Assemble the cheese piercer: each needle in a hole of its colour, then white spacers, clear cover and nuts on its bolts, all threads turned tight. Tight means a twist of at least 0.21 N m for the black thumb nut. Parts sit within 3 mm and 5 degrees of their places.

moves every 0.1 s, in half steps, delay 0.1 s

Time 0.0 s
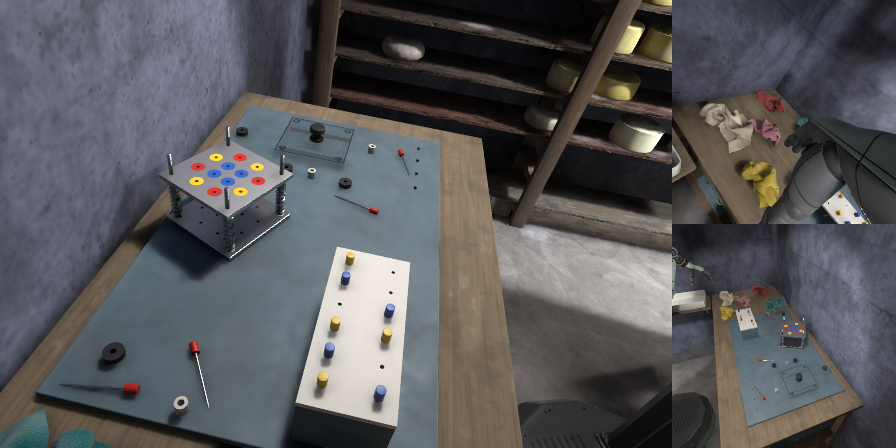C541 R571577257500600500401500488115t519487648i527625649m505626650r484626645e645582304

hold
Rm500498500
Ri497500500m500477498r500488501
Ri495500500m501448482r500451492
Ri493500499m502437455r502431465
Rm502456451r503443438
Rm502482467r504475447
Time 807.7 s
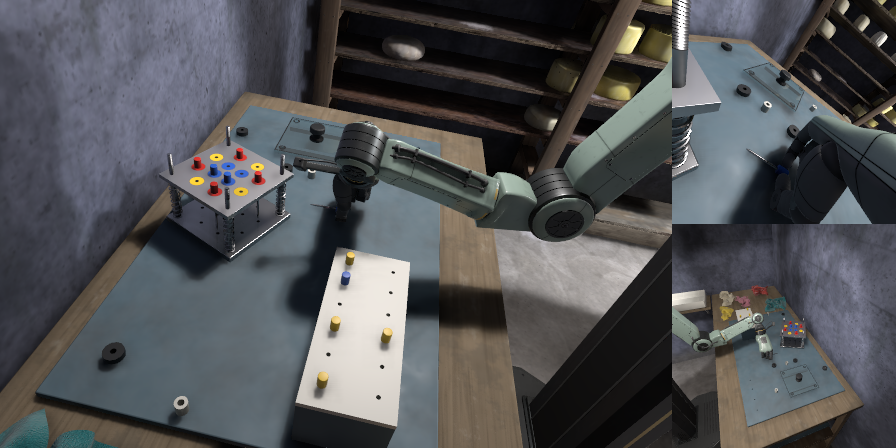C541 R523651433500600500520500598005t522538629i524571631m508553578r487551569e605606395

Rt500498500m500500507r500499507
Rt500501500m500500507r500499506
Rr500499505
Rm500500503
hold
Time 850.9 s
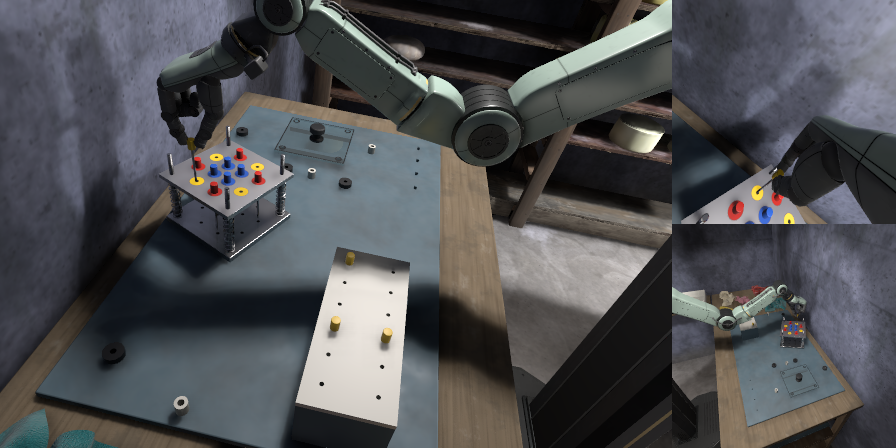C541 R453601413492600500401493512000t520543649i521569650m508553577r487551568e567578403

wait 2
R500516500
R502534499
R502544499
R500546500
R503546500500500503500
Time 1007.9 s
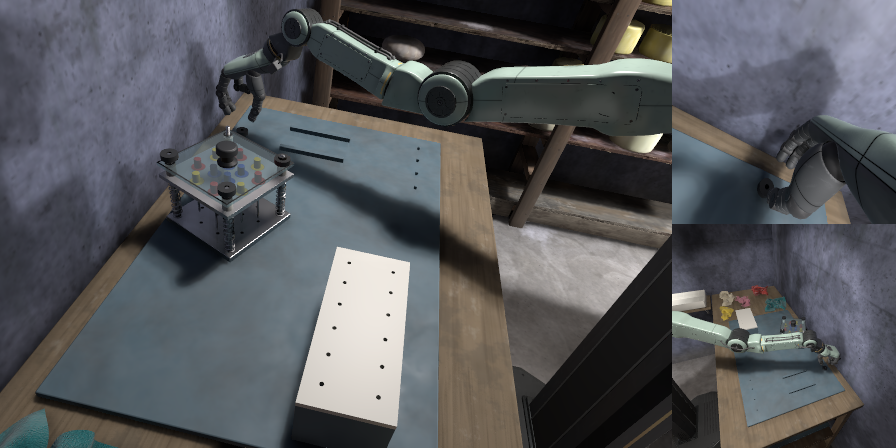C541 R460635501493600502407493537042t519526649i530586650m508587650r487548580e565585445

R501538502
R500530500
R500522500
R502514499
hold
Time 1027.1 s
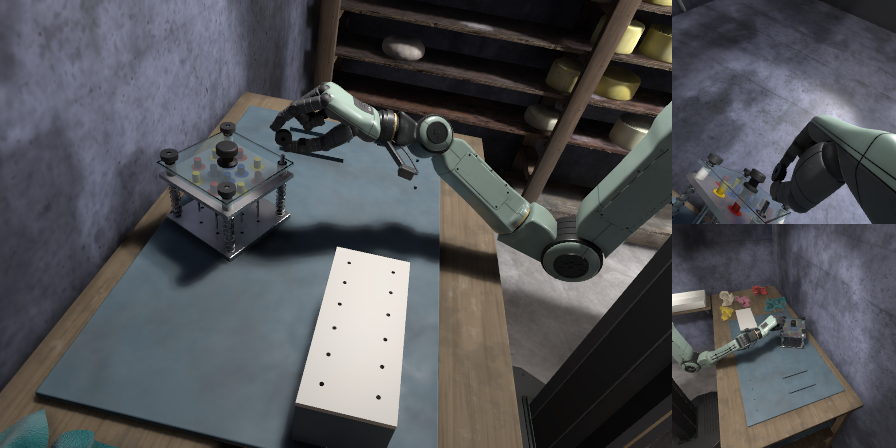C541 R491602424414550495449414505011t520536648i520579650m508553579r486551571e628634399

R500502503463500498500
R501502504463502498500
R501502504463502498500
R500502503462500499500
R498504504462500499500
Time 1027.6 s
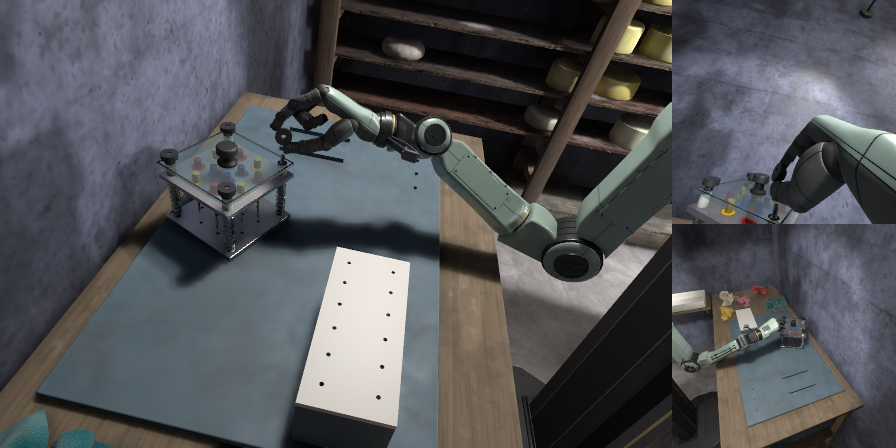C541 R491603424415547477448422535011t520536648i520579650m508553579r486551571e628634399

R500506503463500498500
R500504503463500498500
R501504504463500498500
R501506504463500498500
R500508503463502498500
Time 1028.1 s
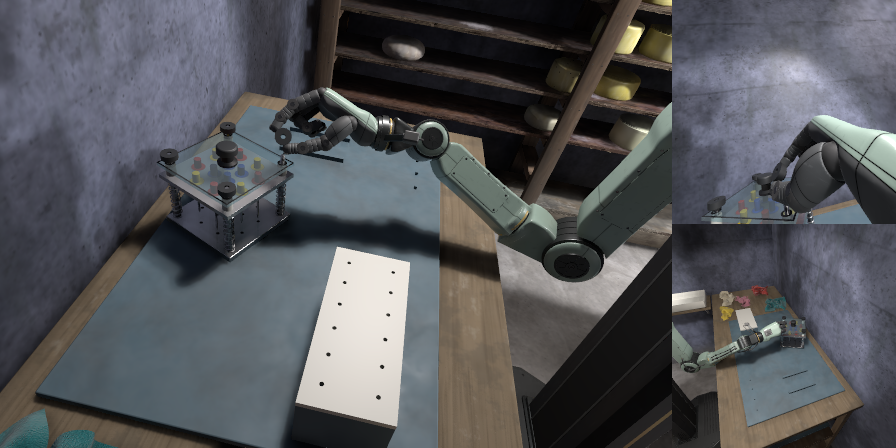C541 R491604425416537461446441560011t520536648i520579650m508553579r486551571e628634399

R500508503463502498500
R501508502463500498500
R501508502462500499500
R500508503462500499500
R498510501463500498500
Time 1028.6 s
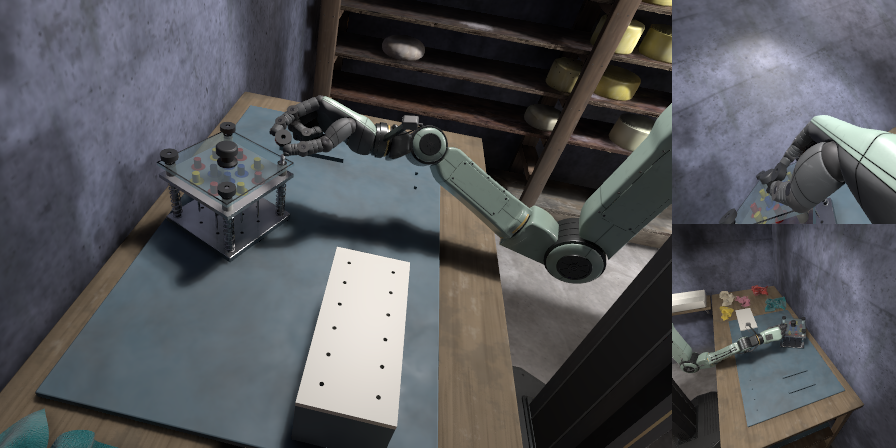C541 R491605425416522450445468577011t520536648i520579650m508553579r486551571e629634398

R500510500463500498500
R500512500463500498500
R501514502464500499500
R501514502467502500500
R500512500473502498500
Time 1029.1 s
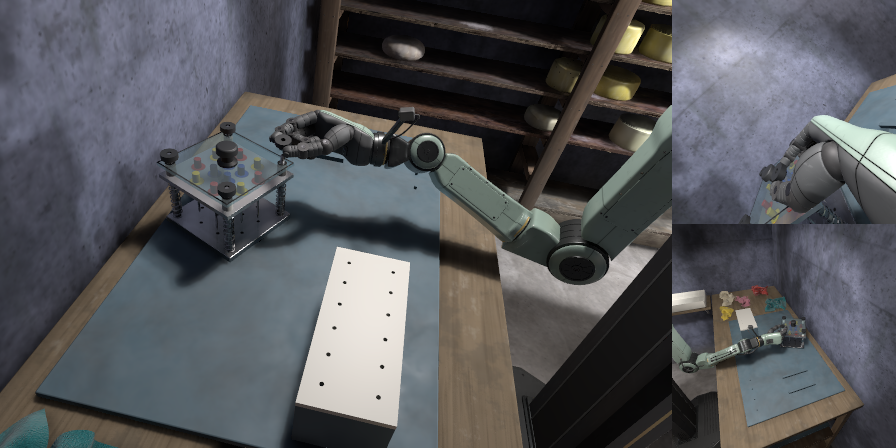C541 R491608425417505445445498583011t520536648i520579650m508553579r486551571e630634398

R499508498483500498500
hold
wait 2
R500502500
R500506500
R502510499
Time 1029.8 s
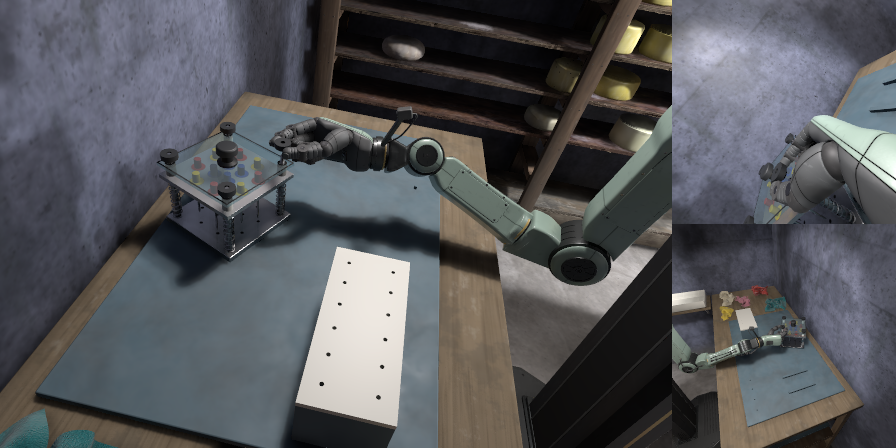C541 R491609425417500445445508583011t520536648i520579650m508553579r486551571e631635397

R502510499
R500510500
R500508500
R500506500
R500506500
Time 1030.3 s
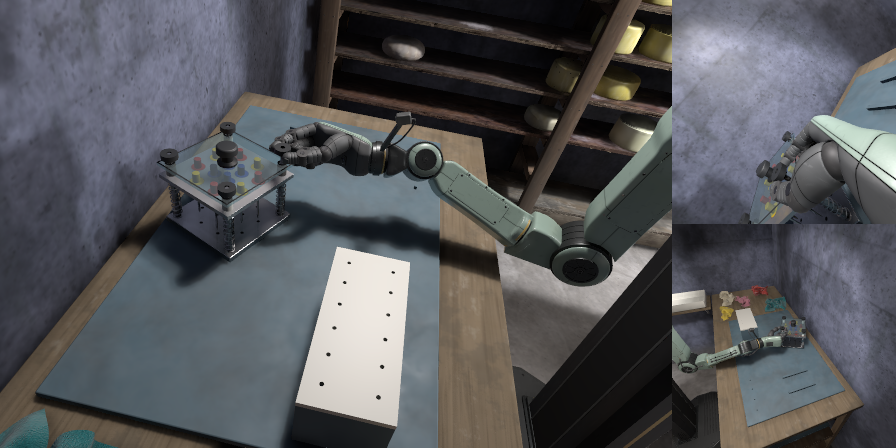C541 R491612425417500445445508583011t520536648i520579650m508553579r486551571e632635397

hold
hold
Rt500506499i501494498m500501499r500500499
hold
Ri501494498m500501498r500501498
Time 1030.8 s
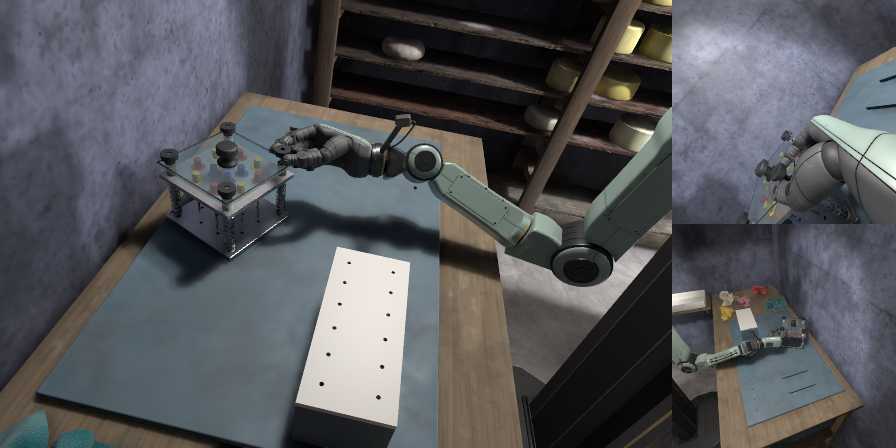C541 R491613425417500445445508583011t520535649i520579650m508553579r486551570e632635397

R500502500t500507499
R500504500
hold
hold
hold
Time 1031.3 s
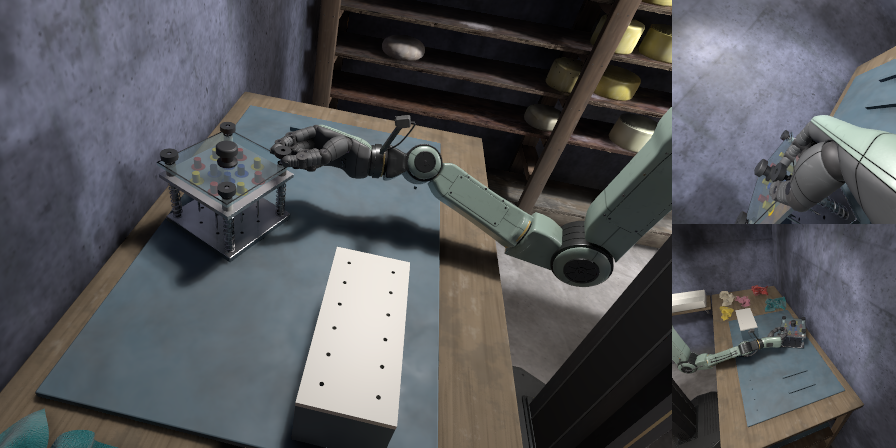C541 R491613425417500445445507583012t520535649i521578649m508554577r486552568e632635397

R500506500
R500510500
hold
hold
hold
Rt500504499i500497499
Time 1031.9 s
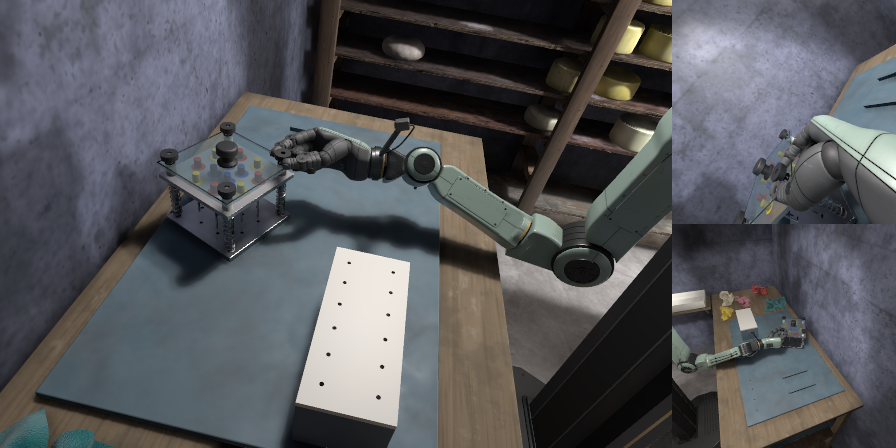C541 R491614425417500445445508583012t519535649i521578649m508554577r486552568e632635396

Rt501500500i500499500
Rt500499500i500501500
Rt500499500
Rt500499500i500501500
Rt500499500i500501500
